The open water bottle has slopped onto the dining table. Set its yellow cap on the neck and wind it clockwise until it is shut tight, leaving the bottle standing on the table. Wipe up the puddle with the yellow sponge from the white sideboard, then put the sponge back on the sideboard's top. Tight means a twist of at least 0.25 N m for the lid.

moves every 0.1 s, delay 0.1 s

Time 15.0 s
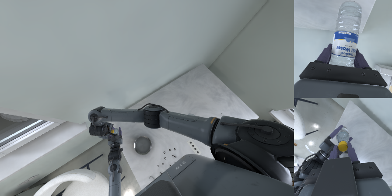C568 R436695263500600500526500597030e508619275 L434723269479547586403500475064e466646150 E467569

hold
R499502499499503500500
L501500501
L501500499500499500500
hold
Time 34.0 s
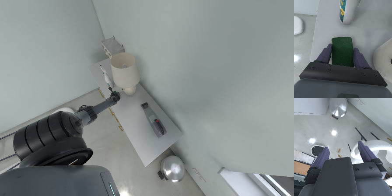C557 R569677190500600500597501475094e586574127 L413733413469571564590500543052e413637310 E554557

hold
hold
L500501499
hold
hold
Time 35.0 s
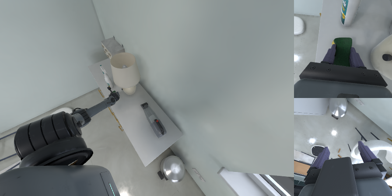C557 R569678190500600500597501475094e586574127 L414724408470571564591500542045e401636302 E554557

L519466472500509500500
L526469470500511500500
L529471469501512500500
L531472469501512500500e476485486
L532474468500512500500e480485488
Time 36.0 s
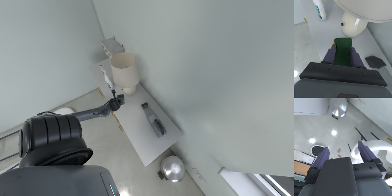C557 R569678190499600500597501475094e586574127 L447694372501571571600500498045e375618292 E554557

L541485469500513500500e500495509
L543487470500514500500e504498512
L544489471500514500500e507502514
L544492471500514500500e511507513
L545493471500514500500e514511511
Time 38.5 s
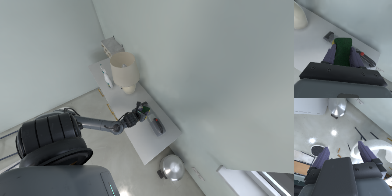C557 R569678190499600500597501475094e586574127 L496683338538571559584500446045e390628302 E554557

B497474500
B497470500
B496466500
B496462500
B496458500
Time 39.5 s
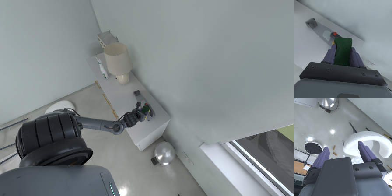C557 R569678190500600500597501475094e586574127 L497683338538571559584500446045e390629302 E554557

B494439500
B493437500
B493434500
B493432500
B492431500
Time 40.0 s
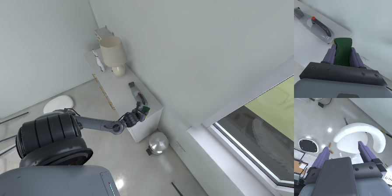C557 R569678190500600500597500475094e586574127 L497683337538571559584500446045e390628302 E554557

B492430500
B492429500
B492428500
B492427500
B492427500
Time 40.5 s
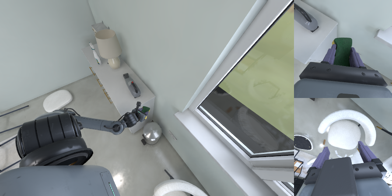C557 R569678190500600500597501475094e586574127 L497683338538571559584500446045e390628302 E554557

B492427500
B493427500
B493428500
B492429500
B492430500
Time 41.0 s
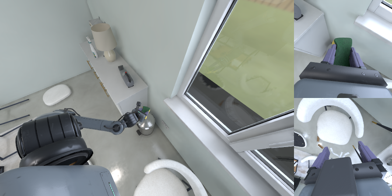C557 R569678190500600500597500475094e586574127 L497683338538571559584500446045e390629302 E554557

B492431500
B493432500
B493434500
B493437500
B493439500
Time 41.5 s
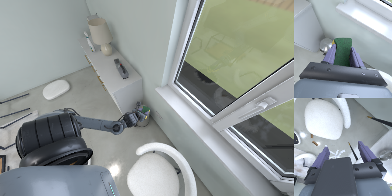C557 R569678190500600500597500475094e586574127 L497683337538571559584500446045e390629302 E554557

B494442500
B494445500
B494448500
B495451500
B495454500
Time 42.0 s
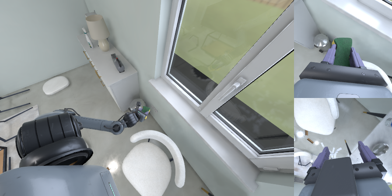C557 R569678190500600500597501475094e586574127 L497683337538571559584500446045e390629302 E554557

B496458500
B496462500
B496466500
B497470500
B497474500
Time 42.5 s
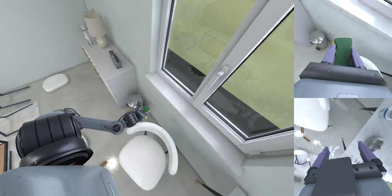C557 R569678190500600500597501475094e586574127 L497683337538571559584500446045e390628302 E554557

B498478500
B498482500
B498487500
B499492500
B500496500
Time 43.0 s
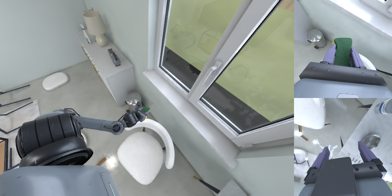C557 R569678190500600500597501475094e586574127 L497683337538571559584500446045e390628302 E554557

B500498500
B499495500
B499490500
B499485500
B498481500
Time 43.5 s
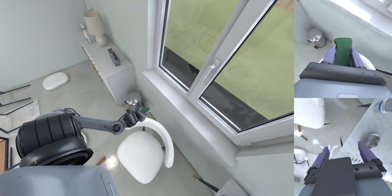C557 R569678190500600500597500475094e586574127 L497683338538571559584500446045e390628302 E554557

B497477500
B497473500
B497468500
B496464500
B496460501
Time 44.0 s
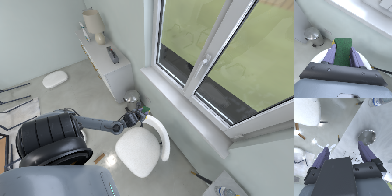C557 R569678190500600500597500475094e586574127 L497683338538571559584500446045e390629302 E554557

B495457501
B495454500
B495450500
B494446500
B494443500
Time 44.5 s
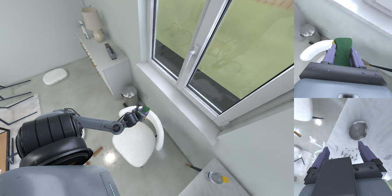C557 R569678190500600500597500475094e586574127 L497683338538571559584500446045e390629302 E554557

B494441500
B493439500
B493436500
B493433500
B493432501
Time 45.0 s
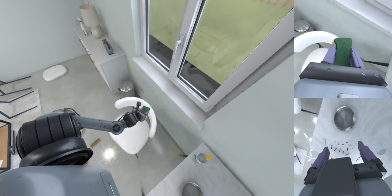C557 R569678190500600500597500475094e586574127 L497683337538571559584500446045e390628302 E554557

B492431501
B492430500
B492428500
B492427500
B492427500
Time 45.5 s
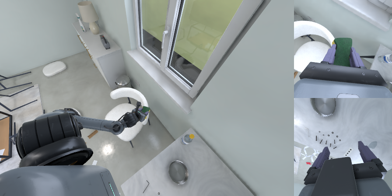C557 R569678190500600500597500475094e586574127 L497683338538571559584500446045e390628302 E554557

B492427500
B493427500
B493427501
B492428501
B492429500
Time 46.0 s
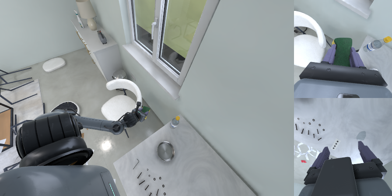C557 R569678190500600500597500475094e586574127 L497683337538571559584500446045e390629302 E554557

B492430500
B493432500
B493434500
B493436500
B493438500
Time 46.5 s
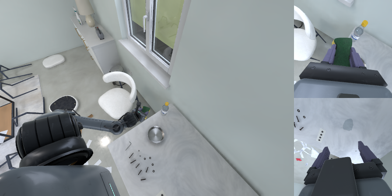C557 R569678190500600500597501475094e586574127 L497683337538571559584500446045e390629302 E554557

B494440500
B494443501
B494446501
B494449500
B495453500
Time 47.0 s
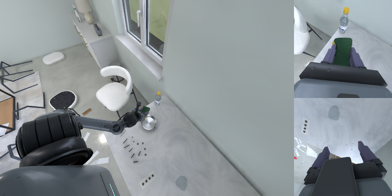C557 R569678190500600500597501475094e586574127 L497683337538571559584500446045e390629302 E554557

B496456500
B496460500
B496464500
B496468500
B497472500
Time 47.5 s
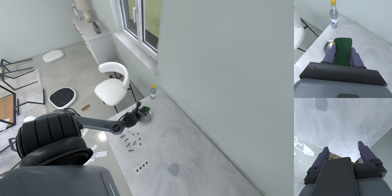C557 R569678190500600500597501475094e586574127 L497683337538571559584500446045e390629302 E554557

B498477500
B498481500
B498485500
B499489500
B499494500
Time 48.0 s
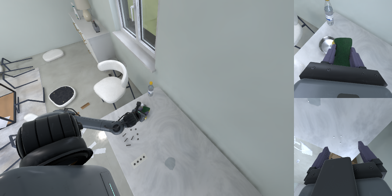C557 R569678190500600500597501475094e586574127 L497683337538571559584500446045e390629302 E554557

hold
hold
hold
hold
hold
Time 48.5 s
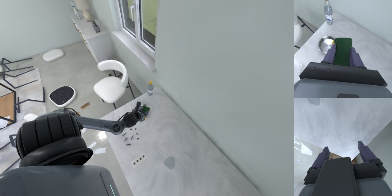C557 R569678190500600500597501475094e586574127 L497683338538571559584500446045e390629302 E554557

hold
hold
hold
hold
hold
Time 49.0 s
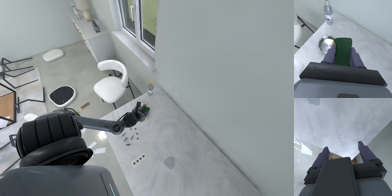C557 R569678190500600500597501475094e586574127 L497683338538571559584500446045e390629302 E554557

hold
hold
hold
Le502492515
Le505484530
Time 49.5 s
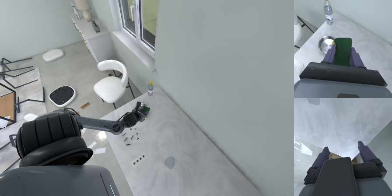C557 R569678190500600500597500475094e586574127 L497683337538571559584500446045e390627304 E554557

Le507482533
Le508482530
Le509482528
Le510483525
L501500500e510484523
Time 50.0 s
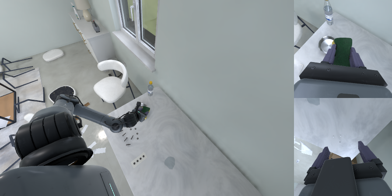C557 R569678190500600500597501475094e586574127 L497683338538571560584500446045e395617320 E554557

Le510485521
Le510486519
Le510486517
Le510487515
Le509488514
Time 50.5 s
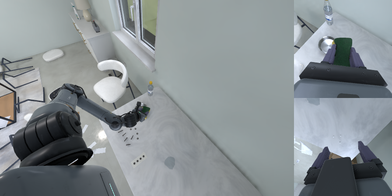C557 R569678190500600500597500475094e586574127 L497683338538571559584500446045e401610330 E554557

Le509488513
Le509489511
Le509490510
L502503496500501500500
L506507491500502500500
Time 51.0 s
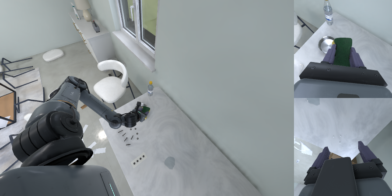C557 R569678190500600500597501475094e586574127 L497683337539571559584500445045e406606336 E554557

L512514482500505500500
L519521474500508500500e519526493
L524526468500509500500
L527529464500510500500
L527530462500510500500
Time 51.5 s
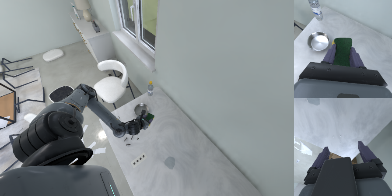C557 R569678190500600500597500475094e586574127 L508695322547571553575500434045e416620330 E554557

L526530462500510500500
L526530462500511500500
L526531462500511500500
L526530462499510500500
L527530461499510500500
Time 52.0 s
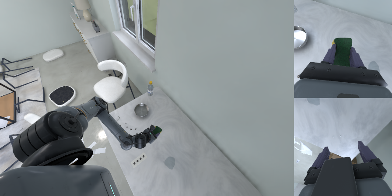C557 R569678190500600500597500475094e586574127 L522712301556571543560500420045e429635319 E554557

L526530462500511500500
L526530462500511500500
L526529463500510500500
L525529464499510500500
L520527470499508500500
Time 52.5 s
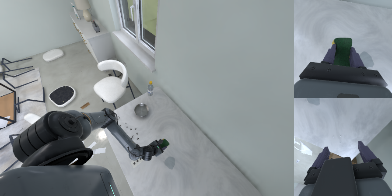C557 R569678190500600500597500475094e586574127 L537729280564571531544500410045e442644306 E554557

L515524478500505500500
L511523484500503500500
L508523488
L507522489
L508520488
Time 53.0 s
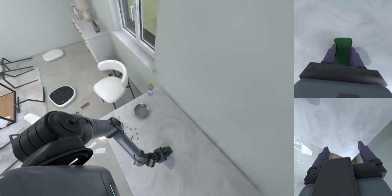C557 R569678190500600500597500475094e586574127 L543742271565570528539500408045e450649293 E554557

L512514485
L515506480500501501500
L517502476
L518501474
L518500474499500500500
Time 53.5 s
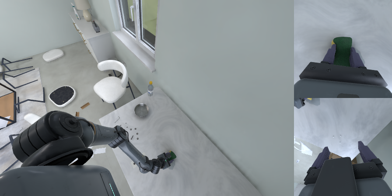C557 R569678190500600500597500475094e586574127 L551746260565571528538501408045e459650281 E554557

L518500475
L518501476
L518501476
L511500474
L502500474e511496483
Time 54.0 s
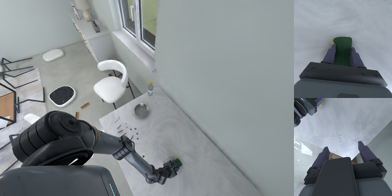C557 R569678190500600500597500475094e586574127 L560746247565571527538500408045e468649267 E554557

L489501481e502499495
L479501492
L475502504
L476502516
L479501524
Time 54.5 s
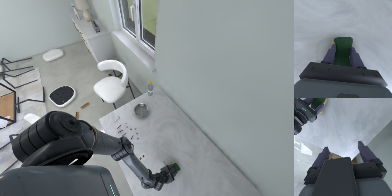C557 R569678190500600500597501475094e586574127 L551746244566571527538500408045e463650272 E554557

L480501527
L480502527
L481502526
L481501526
L480499527
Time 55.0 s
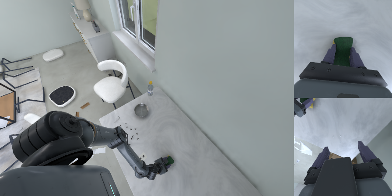C557 R569678190500600500597501475094e586574127 L541746257565571526538499408045e455650285 E554557

L482489524
L486474519
L488465521500498500500
L486464526500495500500
L481466534501493500500
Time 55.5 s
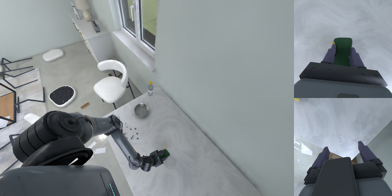C557 R569678190500600500597501475094e586574127 L533732269564571529541500409045e446646303 E554557

L479469539501491500500
L478470542500490500500
L478470543500490499500
L478470543501489499500
L478470542501489500500
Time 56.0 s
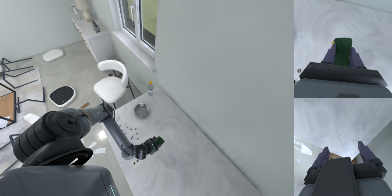C557 R569678190499600500597501475094e586574127 L521715292558571540557500418045e434637318 E554557

L478470542500490500500
L478471543500490500500e480475523
L478471542500489500500e481474522
L478471541500489500500
L477471541501490500500
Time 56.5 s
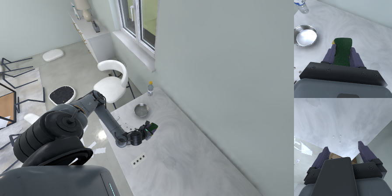C557 R569678190500600500597501475094e586574127 L509699315549571550572500431045e422623330 E554557

L477470542501490500500
L479472540500491500500
L481474536500491500500
L485480527501493500500
L490487518500496500500
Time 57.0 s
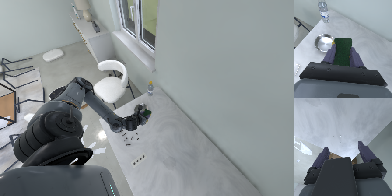C557 R569678190499600500597501475094e586574127 L498684335540571559583500444045e410605337 E554557

L495494509500497500500
L498498504
hold
hold
hold
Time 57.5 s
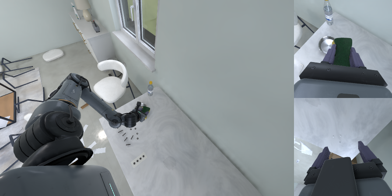C557 R569678190500600500597501475094e586574127 L497683338538571560584500446045e408603338 E554557

hold
B500501500
B500503500
B501508500
B501513500
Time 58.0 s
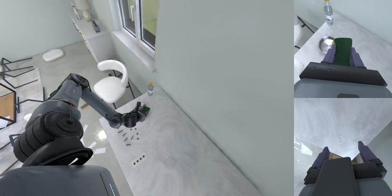C557 R569678190500600500597500475094e586574127 L497683337538571559584500446045e408603338 E554557

B501518500
B501522500
B502526500
B502531500
B503536500
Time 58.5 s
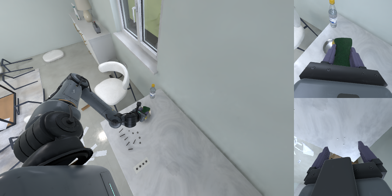C557 R569678190500600500597500475094e586574127 L497683337538571560584500446045e408603338 E554557

B503540500
B503543500
B503547500
B503551500
B504555500
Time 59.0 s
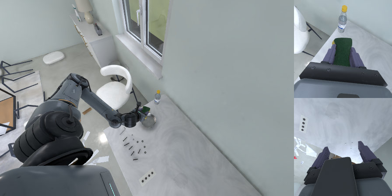C557 R569678190500600500597501475094e586574127 L497683337538571560584500446045e408603338 E554557

B504557500
B504560500
B505563500
B505565500
B505567500
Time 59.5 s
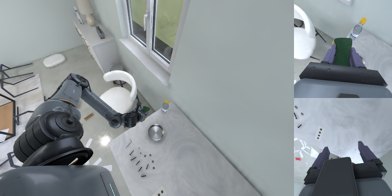C557 R569678190500600500597501475094e586574127 L497683338538571560584500446045e408603338 E554557

B504569500
B505571500
B505572500
B505572500
B505572500
